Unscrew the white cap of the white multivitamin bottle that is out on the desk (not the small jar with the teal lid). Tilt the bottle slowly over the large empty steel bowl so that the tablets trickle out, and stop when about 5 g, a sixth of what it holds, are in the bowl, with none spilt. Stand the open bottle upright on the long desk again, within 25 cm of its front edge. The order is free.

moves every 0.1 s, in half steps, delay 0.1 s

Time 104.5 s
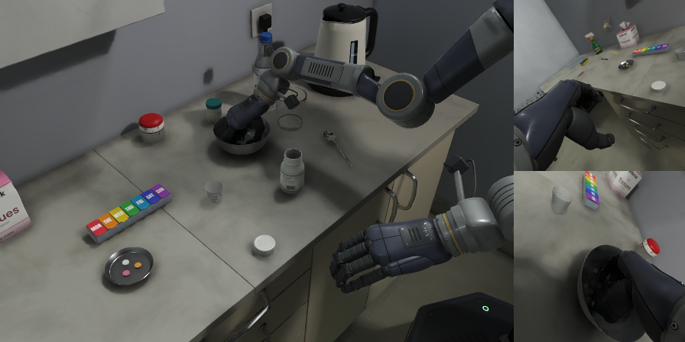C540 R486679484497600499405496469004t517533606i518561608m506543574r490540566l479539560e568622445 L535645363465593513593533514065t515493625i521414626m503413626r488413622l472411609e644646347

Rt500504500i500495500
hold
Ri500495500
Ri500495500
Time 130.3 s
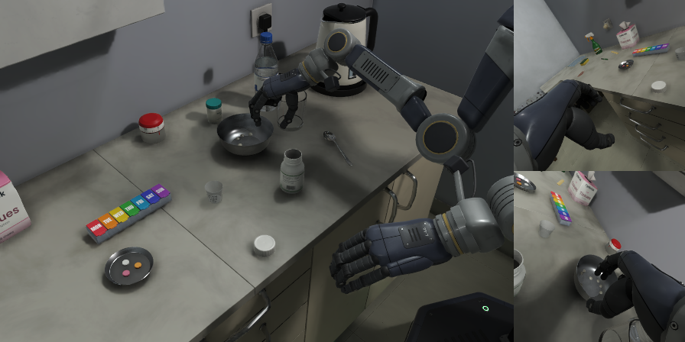C540 R503657481477597500403477498045t515517624i524577625m506577625r490540566l479539559e584631426 L535645363465593513593533514065t515493625i521414626m503413626r488413622l472411609e644646348

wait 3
Rt500499500i500501501
Rt500493501i500508502m500505501r500499505l500499501
Rt500483501i499518501m499514501r499502527l501498514
Rt500476499i497521499m498523500r496528551l499509538
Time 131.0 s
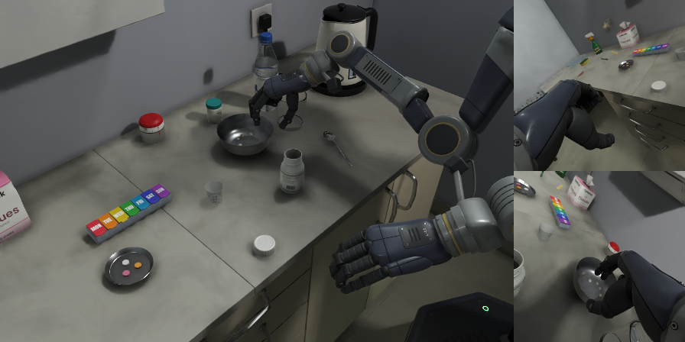C540 R503656481474597499403474498049t515515625i524580626m506578626r490540567l479539560e585632426 L535645363465593513593533514065t515493625i521414626m503413626r488413622l472411609e644646348

Rt500478497i497519497m498523499r496557549l493541547
R503498500502500501500i498512498m499516499r498557528l491562529
Rr501537506l494551506
Rt500498500r501519498l499526494
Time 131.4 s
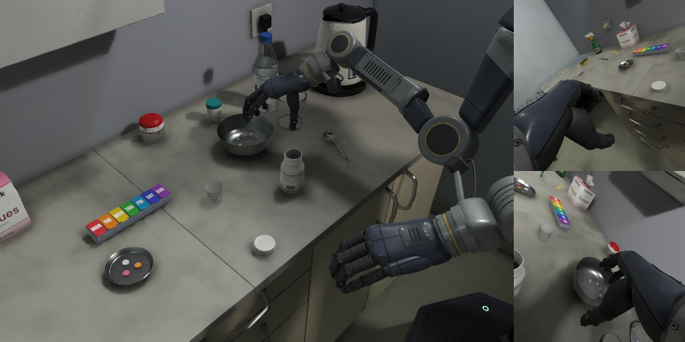C540 R503656481474597499403474498096t515490623i521604624m504604626r486587623l473574610e585632426 L535645363465593513593533514065t515493625i521414626m503413626r488413622l472411609e644646348

Rr500510498l501509496
Rr500506499
hold
Rt500502501i500495501m500498500r500497500l500502499
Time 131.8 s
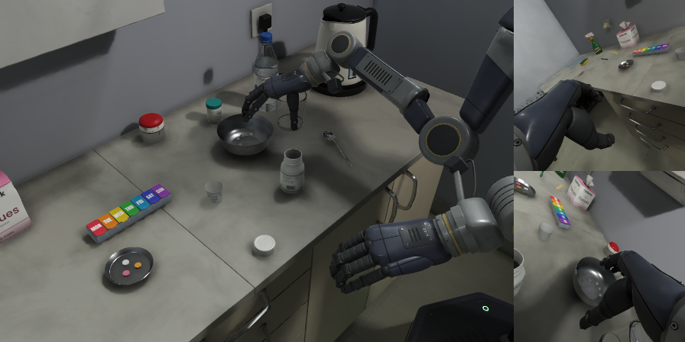C540 R503656481474597500404474498096t515488623i521606624m504606626r487607622l472602604e585632425 L535645363465593513593533514065t515493625i521414626m503413626r488413622l472411609e644646348

Rt500504501i500491501m500495500r500495500l500500501
Rt500505501i500492501
Rt500506501i500494500m500495500r500495500
Rt500505501i500495500m500495500r500495500l500496502
Ri500495500m500495500r500495500l500495502
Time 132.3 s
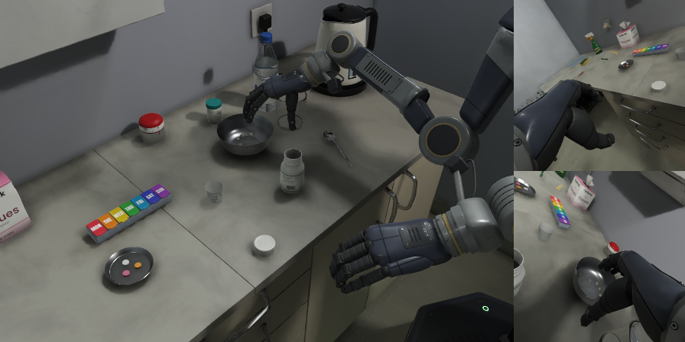C540 R503656481474597500404474498091t515493624i521596625m504601625r488601622l472600605e585632425 L535645363465593513593533514065t515493625i521414626m503413626r488413622l472411609e644646348

Rt500502500i500495500m500495500r500495500l500495502
Ri500494500m500495500r500495500l500495502
Ri500495500m500495500r500495500l499494501
Rt500501499i500495500m500495500r500495500l499495501
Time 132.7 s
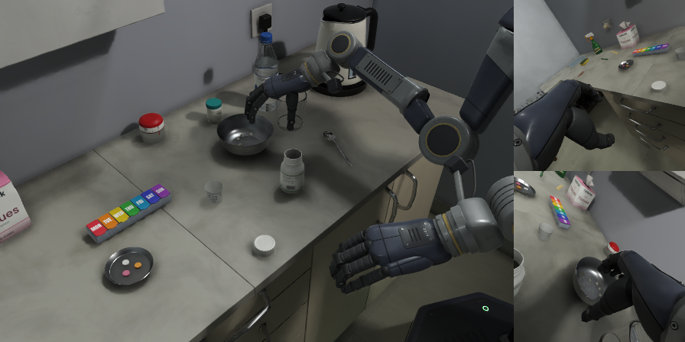C540 R503656481474597500404474498080t515497625i521590625m504595625r488594622l473591609e585632425 L535645363465593513593533514065t515493625i521414626m503413626r488413622l472411609e644646348

Rt500503500i500495500m499495500r500495500l499497500
Rt500504500i500495500m499495500r500495500l500501499
Rt500504500i500495500m500495500r500495500l499503498
Rt500504500i500495500m500495500r500495500l499503498
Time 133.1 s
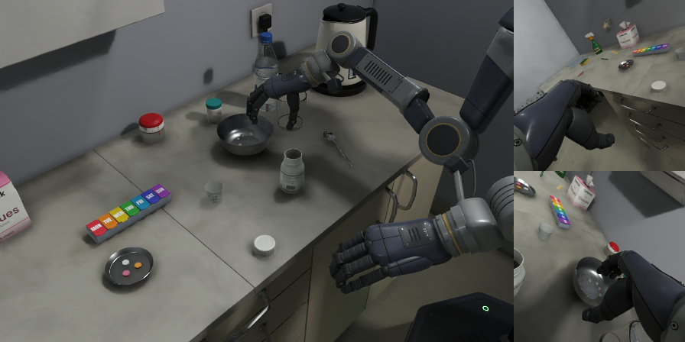C540 R503656481474597500404474498072t515500625i521583625m504589625r488588622l473582611e585632425 L535645363465593513593533514065t515493625i521414626m503413626r488413622l472411609e644646348

Rt500504500i500495500m500495500r500495500l499506498
Rt500504500i500495500m500495500r500495500l499508498
Rt500504500i500495500m500495500r500495500
Rt500504500i500495500m500495500r500495500
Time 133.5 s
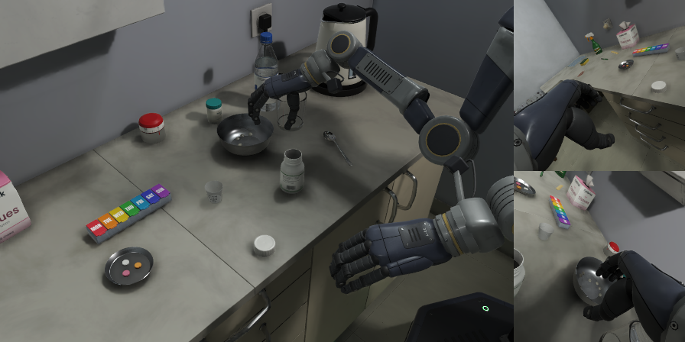C540 R503656481474597500404474498061t515504625i521577625m504582625r488582622l473585610e585632425 L535645363465593513593533514065t515493625i521414626m503413626r488413622l472411609e644646348

Rt500504500i500495500m500495500r500495500
Rt500505500i500495500m500495500r500495500
Rt500505500i500495500m500495500r500495500
Rt500505500i500495500m500495500r500495500
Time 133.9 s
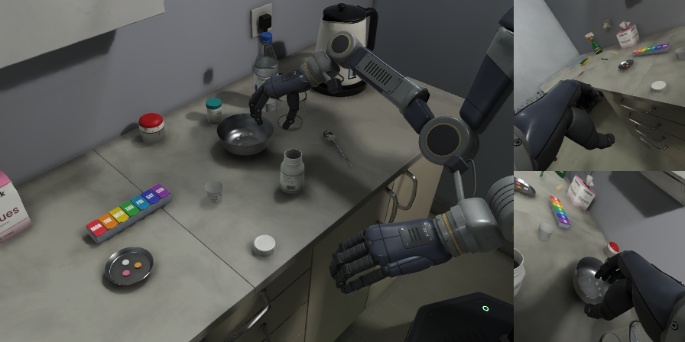C540 R503656481474597500404474498050t515509625i521571625m504576625r488576622l472590609e585632425 L535645363465593513593533514065t515493625i521414626m503413626r488413622l472411609e644646348

Rt500505500i500495500m500495500r500495500
Rt500505500i501495500m500495500r500495500
Rt500505500i501495500m500495500r500495500
Rt500505500i500495500m500495500r500495500
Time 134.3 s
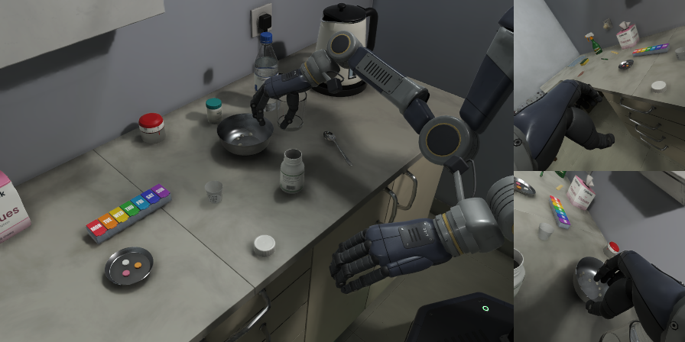C540 R503656481474597500404474498037t515515625i521565625m504570625r488570622l472590609e585632425 L535645363465593513593533514065t515493625i521414626m503413626r488413622l472411609e644646348

Rt500505500i500495500m500495500r500495500
Rt500505500i500495500m500494500r500495500
Rt500506500i500495500m500494500r500495500
Rt500506500i500495500m500494500r500495500
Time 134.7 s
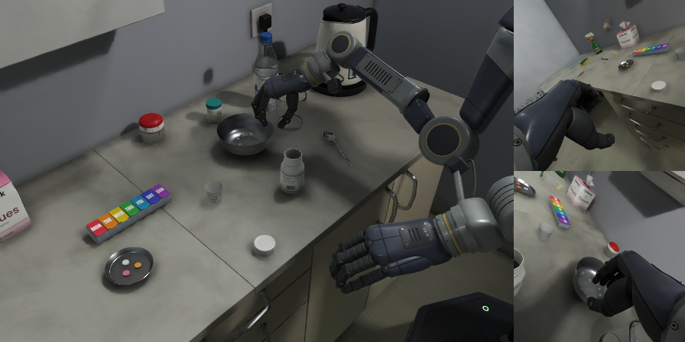C540 R503656481474597500404474498025t515521625i521559625m504564626r488563622l472590609e585632425 L535645363465593513593533514065t515493625i521414626m503413626r488413622l472411609e644646348

Rt500506500i500495500m500494500r500495500
Rt500506500i500495500m500494500r500495500
Rt500506500m500494500r500495500
Rt500505500m500494500r500495500
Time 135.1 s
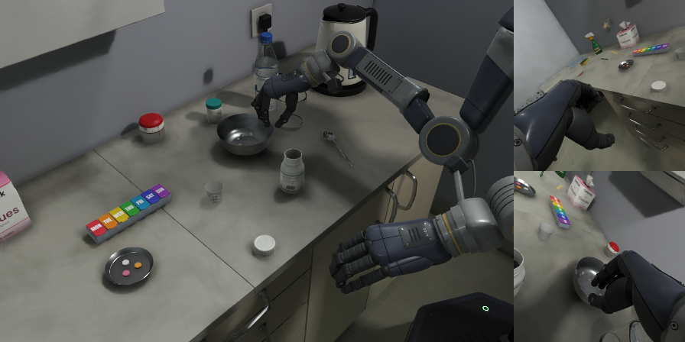C540 R503656481474597500404474498012t515528625i521553626m504556626r488557622l472590609e585632425 L535645363465593513593533514065t515493625i521414626m503413626r488413622l472411609e644646348

Rt500505500r500495500
Rt499505500
Rt499506500
R501500498t500506500
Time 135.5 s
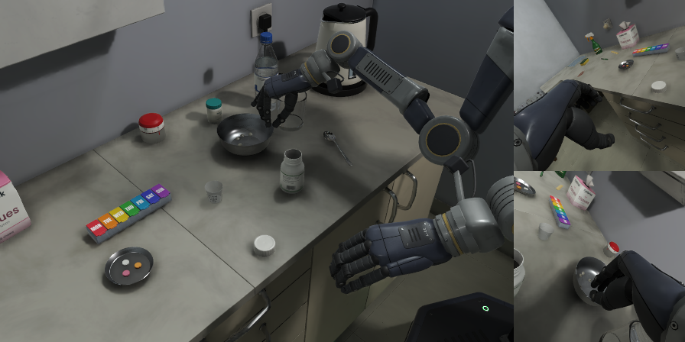C540 R503656481474597500404474498001t515534625i521551626m504550626r488552622l472590609e585632425 L535645363465593513593533514065t515493625i521414626m503413626r488413622l472411609e644646348

R501502498t500506500
R503504500t500504499i500499499m500500499
R503504500t501510497i499495498m500498499
R503504500t502519492i499489496m500495497
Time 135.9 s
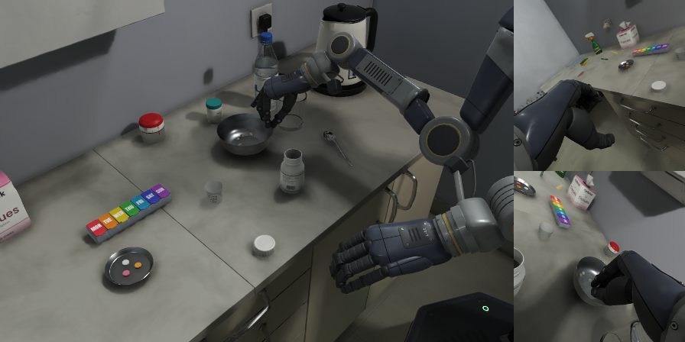C540 R503657481474597500404474498000t515540625i521551626m504550626r488551622l472590609e586632426 L535645363465593513593533514065t515493625i521414626m503413626r488413622l472411609e644646348

R503506500t502517493i499490496m500496498
R503508500t501506497i499495498m500499499
R503508500t501501500i499497499m501500500
R501508498t501501499i500498499
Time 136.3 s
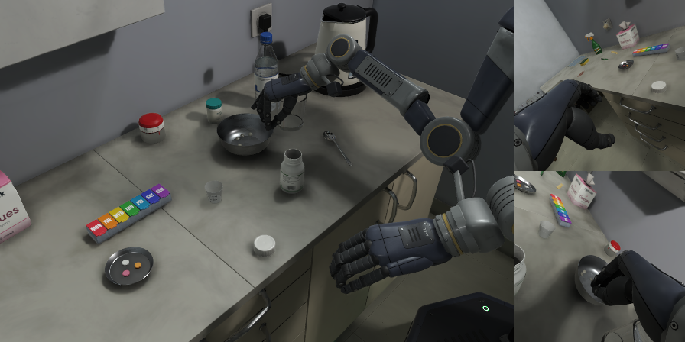C540 R503659481474597500404474498000t514543623i521551626m504549625r488551622l472590609e586633426 L535645363465593513593533514065t515493625i521414626m503413626r488413622l472411609e644646348

R501510498
R503512500t501502499
R503512500
R503514500
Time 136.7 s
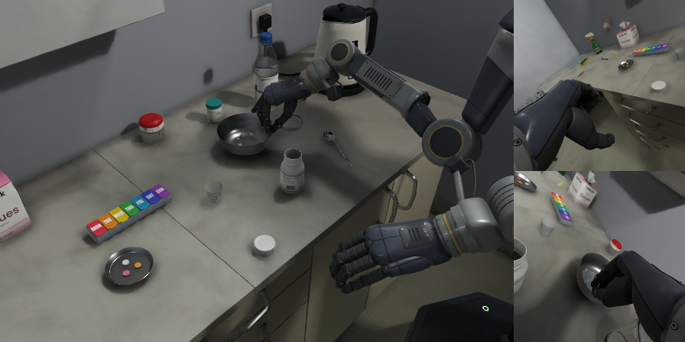C540 R503661481474597500404474498000t515541624i522551625m504549625r488551622l472590609e587634426 L535645363465593513593533514065t515493625i521414626m503413626r488413622l472411609e644646348

R503518500t501510496i499493498m500497499
R500518500t503521491i498488495m500495497l501499500
R500514500t502518492i499489495
R503512500t501508497i500494498m500498499
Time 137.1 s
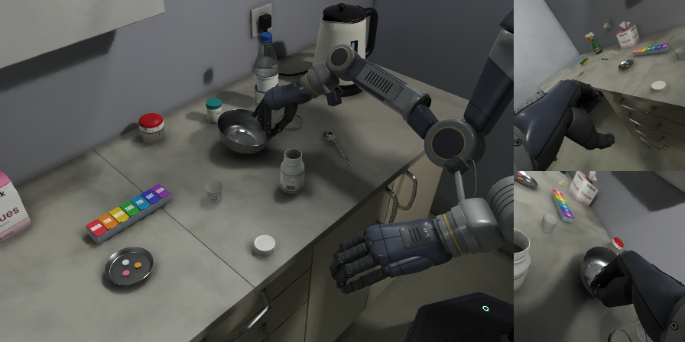C540 R503664481474597500404474498000t514543623i521550626m504549625r488551622l472590609e589634426 L535645362465593513593533514065t515493625i521414626m503413626r488413622l472411609e644646348

R503510500t502511496i499492497m500497499l500499500
R501508498t503517492i497489495m501496498l500498501
R501508498t503518492i498488495
R503506500i498488495
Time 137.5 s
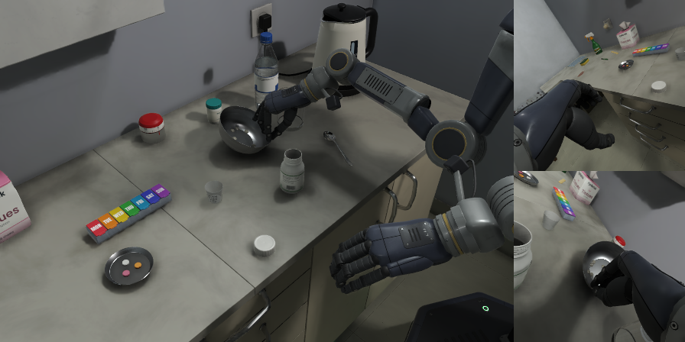C540 R503667481474597500404474498000t514544623i521550626m504549625r488551622l473588609e590635427 L535645363465593513593533514065t515493625i521414626m503413626r488413622l472411609e644646348

R502506501t502512496i499489496m500494498r500496500l500501500
Rt501505498i498492497m499496499l500503499
R501502498t501503500i499494498
Rm500497499
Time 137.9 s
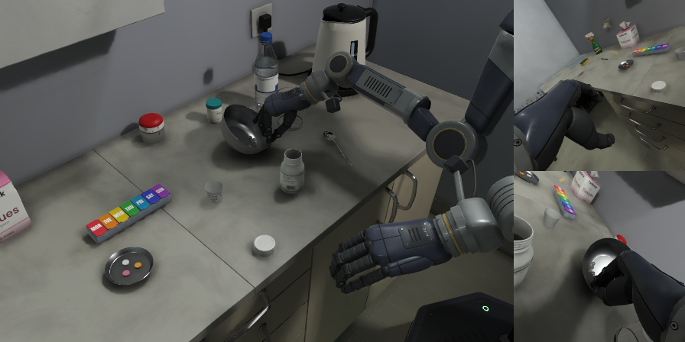C540 R503668481474597500403474498000t514544623i522550626m504549625r488548622l472588610e590635427 L535645363465593513593533514065t515493625i521414626m503413626r488413622l472411609e644646348

R503500500i499496498m501500499r500504500
Rt502503499i500497499m501501500
Rm500501499
Rt502506498i500497499m500499499
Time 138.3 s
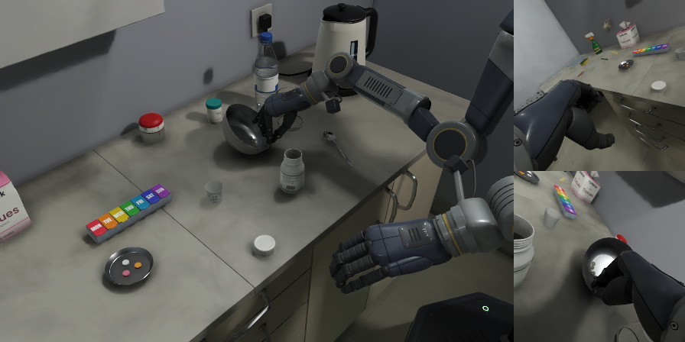C540 R503669481474597500404474498000t514542624i521550625m504549625r488550622l472590609e590635427 L535645363465593513593533514065t515493625i521414626m503413626r488413622l472411609e644646348

Rt502507498i499496498
Rt501502499i499498499m500499500
Rt501501499i500499499m500499500
Rt501501499m500500499
